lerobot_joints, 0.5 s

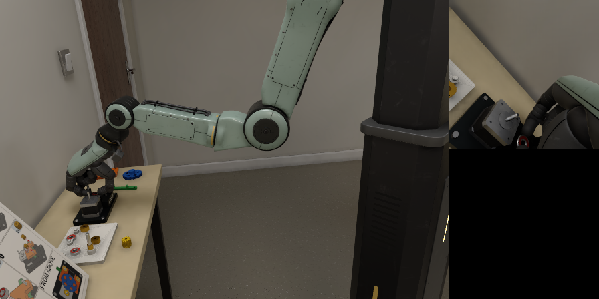R joints -38 12 90 -2 -63 -18, 552 357 881, 18 -15 -97, 63 78 0, 7, tips 22 37 129, 24 71 131, 8 54 76, -13 51 67. Torso joints 750. Base. Camera -307 644 1313, 69 -62 -36, -68 -73 -6
{"j1.pos": -37.5, "j2.pos": 12.2, "j3.pos": 89.8, "j4.pos": -2.4, "j5.pos": -63.0, "j6.pos": -18.0, "grip.pos": 6, "thumb_x.pos": 21.9, "thumb_y.pos": 36.7, "thumb_z.pos": 129.2, "index_x.pos": 24.0, "index_y.pos": 71.2, "index_z.pos": 130.8, "middle_x.pos": 8.3, "middle_y.pos": 53.9, "middle_z.pos": 75.5, "ring_x.pos": -13.3, "ring_y.pos": 51.4, "ring_z.pos": 67.0, "t1.pos": 750.0, "forward.pos": 0.0, "left.pos": 0.0, "turn_left.pos": 0.0}

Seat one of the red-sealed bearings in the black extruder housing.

{"j1.pos": -38.7, "j2.pos": 13.9, "j3.pos": 87.1, "j4.pos": -4.4, "j5.pos": -65.0, "j6.pos": -17.2, "grip.pos": 0, "thumb_x.pos": 23.2, "thumb_y.pos": 50.4, "thumb_z.pos": 122.7, "index_x.pos": 26.1, "index_y.pos": 60.1, "index_z.pos": 124.7, "middle_x.pos": 8.3, "middle_y.pos": 54.0, "middle_z.pos": 75.5, "ring_x.pos": -13.3, "ring_y.pos": 50.6, "ring_z.pos": 67.5, "t1.pos": 750.0, "forward.pos": 0.0, "left.pos": 0.0, "turn_left.pos": 0.0}
